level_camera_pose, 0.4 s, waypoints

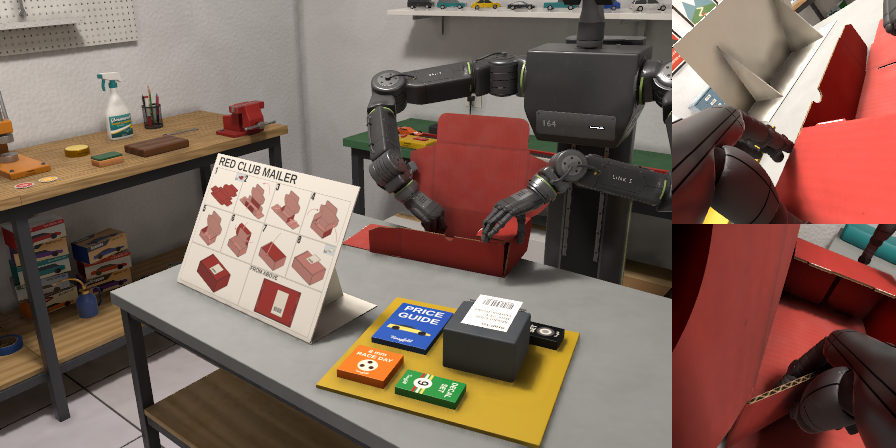R 222 620 1551, 22 94 27, 72 3 -69, 0, tips -3 46 98, 17 34 100, 6 46 105, -9 36 47, -18 36 42. L 334 558 1347, -23 97 -5, 95 24 22, 67, tips 13 7 104, 22 -74 108, 8 -72 106, -10 -89 102, -23 -88 86. Base. Camera 645, -1 36 93, 100 4 0
R556655638522594527572503431000t500500500i500500500m500500500r500500500l500500500 L583640587477597495595524522067t500500500i500500500m500500500r500500500l500500500 B500500500

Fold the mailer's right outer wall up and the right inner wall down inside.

R556656638523594527572502431000t521528481i498492495m497481488 L581645583487599497597513522081t501499500i496485496m496483499l500501500
